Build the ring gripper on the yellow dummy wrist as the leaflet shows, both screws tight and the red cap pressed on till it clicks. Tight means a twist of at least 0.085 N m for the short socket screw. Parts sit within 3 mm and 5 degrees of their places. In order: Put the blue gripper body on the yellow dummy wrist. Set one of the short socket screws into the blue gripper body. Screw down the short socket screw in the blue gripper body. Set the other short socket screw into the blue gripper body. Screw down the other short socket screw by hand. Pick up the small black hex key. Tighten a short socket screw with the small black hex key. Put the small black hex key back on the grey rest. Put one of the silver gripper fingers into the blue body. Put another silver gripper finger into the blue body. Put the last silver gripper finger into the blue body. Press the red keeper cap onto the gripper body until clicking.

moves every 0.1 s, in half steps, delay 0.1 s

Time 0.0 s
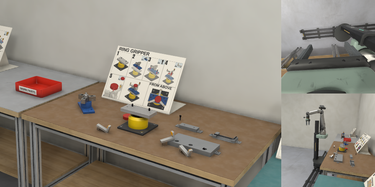C519 R312629635500600500415500553110e281553719

hold
B500498500
B500494500
B500488500
B500482500
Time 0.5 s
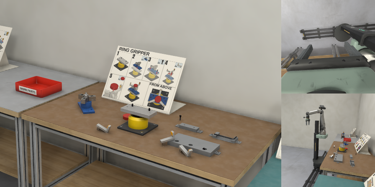C519 R314628634500600500415500553110e282553718

B500476500
B500470499
B500464499
B500459499
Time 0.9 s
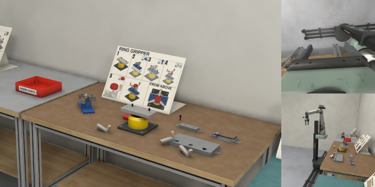C519 R325628627500600500415500553110e294553710

B500455500
B500450500
B500446499
B500442499
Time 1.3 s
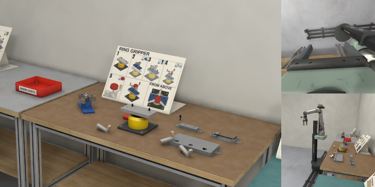C519 R341628617500600500415500553110e308553702

B500439499
B501436499
B501433499
B500430499
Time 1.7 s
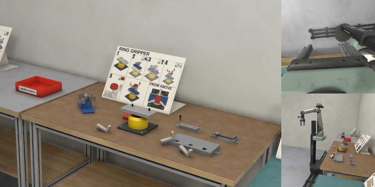C519 R364628602500600500416500554110e330553688

B500429499
B501428499
B501428499
B500428499
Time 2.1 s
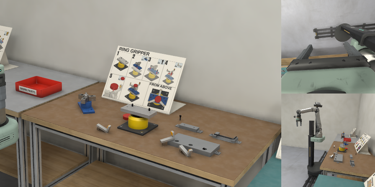C519 R391629585500600500416500554110e357553671

B500429499
B501430499
B501430499
B501432499
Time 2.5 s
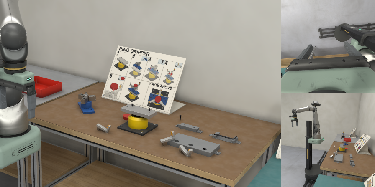C519 R417629568500600500416500554110e384553654

B501435499
B501438499
B501441499
B500445499
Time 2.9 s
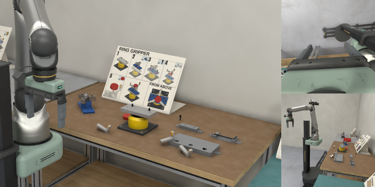C519 R444629551500600500416500554110e414553635

B501449500
B501454500
B500458499
B501464499
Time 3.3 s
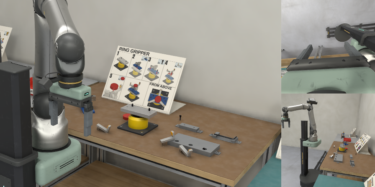C519 R461629540500600500416500554110e432553624

B501469500
B500475500
B500480500
B501486500
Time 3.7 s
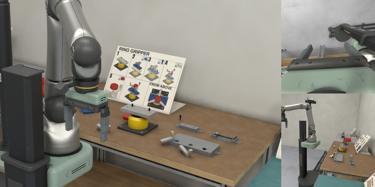C519 R470629534500600500416500555110e440553619

B500492500
hold
hold
hold
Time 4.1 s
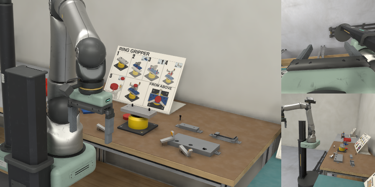C519 R473629533500600500416500555110e443553617

hold
hold
hold
R516500515500500500460
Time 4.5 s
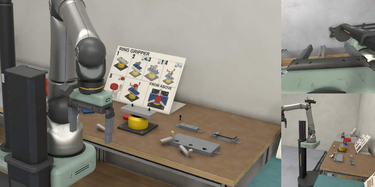C519 R473629533500600500416500555110e443553617

R533502532500498500460
R557502556500496500460
R576504574500496500471
R588504589500496500500
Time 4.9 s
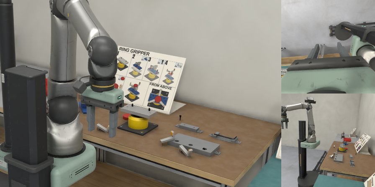C519 R484629544500600500415500553042e443552623

R591506594500496500500
R590506598500494500500
R588506604
R584508606501496498500
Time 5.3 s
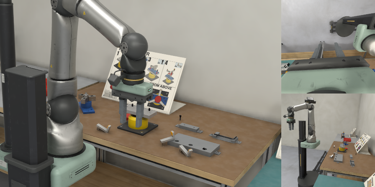C519 R504630566499600499413500550042e443552629

R577510608501494498500
R571512613503494500500
R564514615502494501500
R557516618500494500500
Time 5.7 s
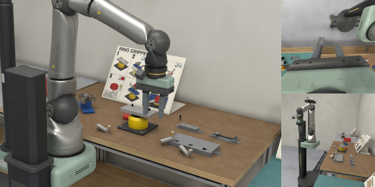C519 R518633588499600500412500547042e443552632

R550518623501494498500
R542520626501494498500
R536520627
R531520630501496498500
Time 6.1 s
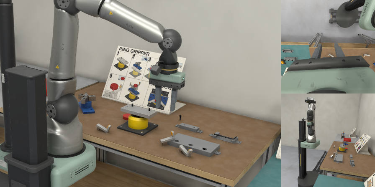C519 R530637619500600499410500543042e445552633

R524522630501494498500
R515524631502494501500
R510526631502494501500
R503526631e536506490
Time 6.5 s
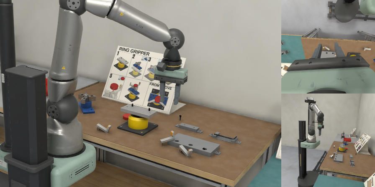C519 R534643648499600499408500539042e450552633

R495526630501496498500e543506488
R490526628501494498500
R483528633
R475530629500496500500
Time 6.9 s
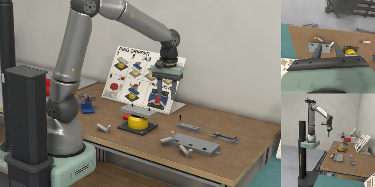C519 R531649677500600499407500536042e461554632

R469530624500494500500
R462530624
R455530623503496500500
R449530621503496500500
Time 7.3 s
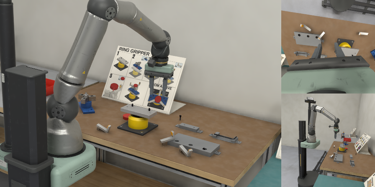C519 R524655701500600499406500533042e471557636

R443532618500496500500e548528552
R438532615500496500500e542530559
R434530611503496500500e531530566
R426530608503496500500
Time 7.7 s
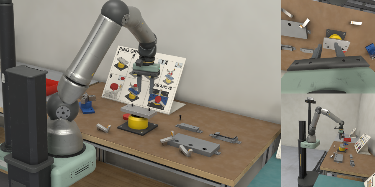C519 R511662727500600499405500530042e482564649

R423532602500496500500
R421530595500496500500
R420528587
R418528580503496500500e495532570
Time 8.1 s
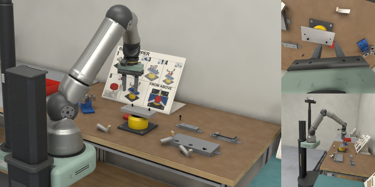C519 R492669751500600499404500527042e484572670

R414528577e492534568
R413528573500498500500
R412526571500496500500
R412528568
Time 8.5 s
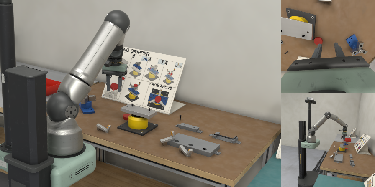C519 R472675768500600499403500524042e481580686

R410528567
R409526565502498501500
R412526565502496501500e464544564
R425522555501496498500e466542555
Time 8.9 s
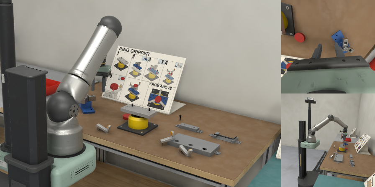C519 R455680781499600500403500523042e474586697

R439518544
R459512529
R477508520
R488504511
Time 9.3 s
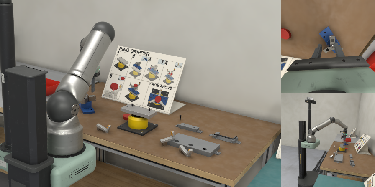C519 R443684789500600500402500522042e467594707

R493500505
R499500502
hold
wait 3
R492516501500498500500
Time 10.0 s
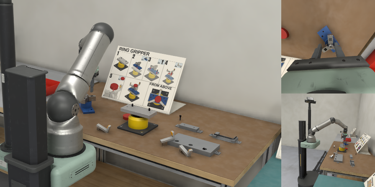C519 R442684790500600500402500522042e466595708

R485536503
R487550503
R496552502
R500542500
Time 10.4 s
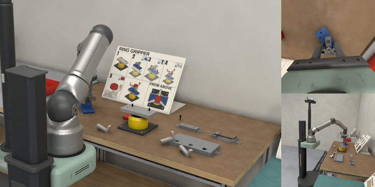C519 R440691791500600500402500521042e465598711

R500526500
R500514500
R500508500
hold
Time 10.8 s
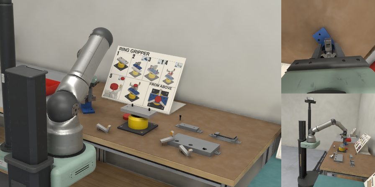C519 R440698791500600500402500521042e465601713

hold
R500500500500500500460
R500500500500500500460
R500500500500500500469
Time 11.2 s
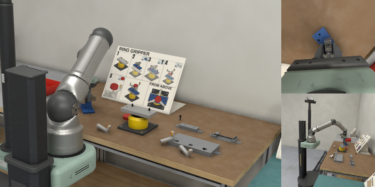C519 R439698791500600500402500521021e465601713

hold
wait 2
R501480498
R505454497
R518424487502494501500e518460468
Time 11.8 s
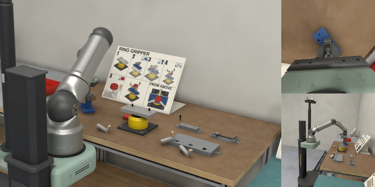C519 R440696790500600499402500521021e465601712

R537408470502488501500e532448454
R560418454500484500500
R573436441501480498500
R584454434500476500500
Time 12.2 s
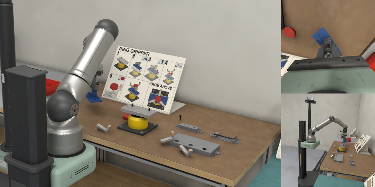C519 R450679783500600500401500511021e471590703

R589462431500474500500
R591468429500474500500e547462422
R589470428500474500500e544466423
R589472428500476500500e537470422
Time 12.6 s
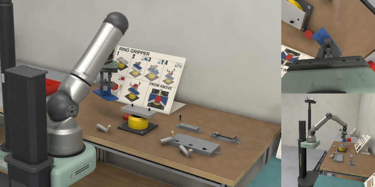C519 R469672767500600499400500491021e481580687

R589470431503476500500
R591470429503474500500
R589472428500474500500
R589478428500476500500
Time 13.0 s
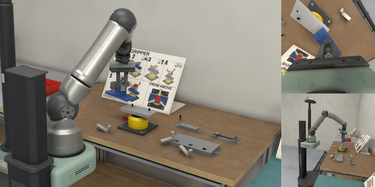C519 R489666752500600500404500472021e488574669

R586486431500476500500e524492435
R575498442500480500500e526502449
R558512457500484500500e523506465
R531518474500490500500
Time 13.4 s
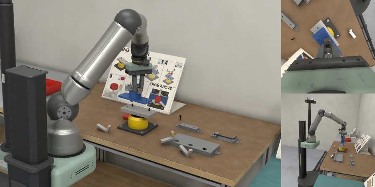C519 R508666737500600499411500455021e494573654

R512516489
R503512500
R500506500
hold
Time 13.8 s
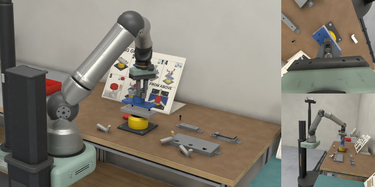C519 R509669735500600499411500454021e496574654

R500496500503500500500
hold
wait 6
R500498500
R500504500
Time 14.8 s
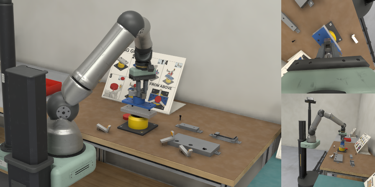C519 R509669735500600500411500454021e495574654

R500508500
R500508500
R499506502500498500500
R500506503
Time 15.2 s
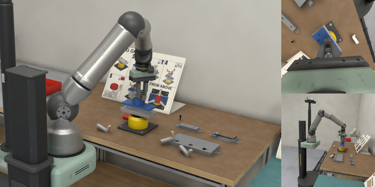C519 R510672735500600500411500454021e496575655

R502506501
R501506498502500501500
R498508499
R500508500
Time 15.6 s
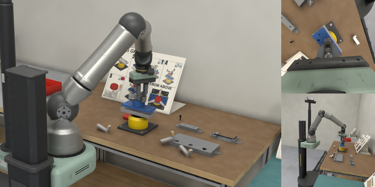C519 R510674736500600500412500453021e497575655

R500508500
R500506500
R498506499
hold
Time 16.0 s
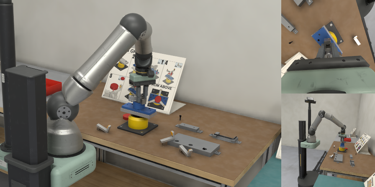C519 R510676736500600500412500453021e498576656

hold
R500496500
hold
hold
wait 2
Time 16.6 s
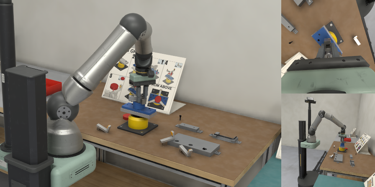C519 R510676736500600500412500453021e498576656

hold
R497500500500500500511
hold
hold
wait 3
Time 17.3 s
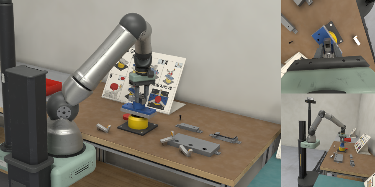C519 R509676736500600500412500453032e497576656

R500482500
R503462497500502500500
R516450487500510500500
R533452472500522500492
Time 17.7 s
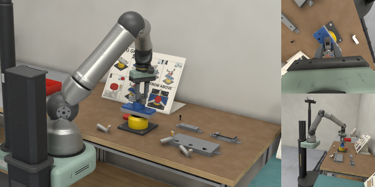C519 R510670735500600500411500454032e496574655

R555474451500538500500
R573498435500550500500
R582516430500556500500e508498465
R581522429500556500500
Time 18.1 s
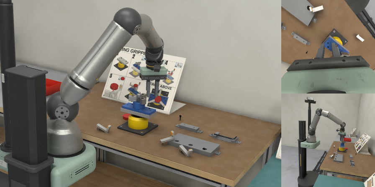C519 R526667722500600500401500489024e494570646

R581526429500556500500
R581526429500556500500
R581526432500554500500
R581524432500554500500
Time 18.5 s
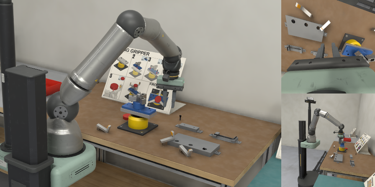C519 R543672706500600501405500532024e497572641

R579524430498554499500e525520479
R581526429498554499500
R579532430500554500500
R576538435500552500500
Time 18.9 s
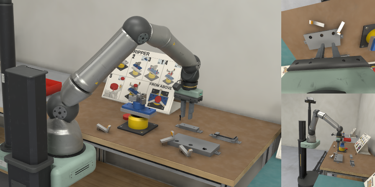C519 R561678691500600500426500568024e503577637

R570550438500548500500
R561560446500542500500
R540562463498530499500
R521554481498516499500
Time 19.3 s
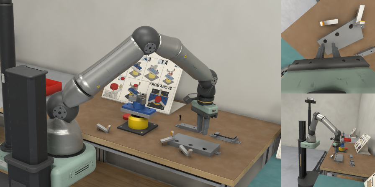C519 R573689680499600500449499586024e509583635

R509538492
R504524498
R500514500
R499506502
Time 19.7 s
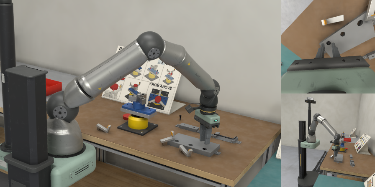C519 R575697678500600500453500588024e513588636

R500502500
hold
hold
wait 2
R499518502501496498500e508510493
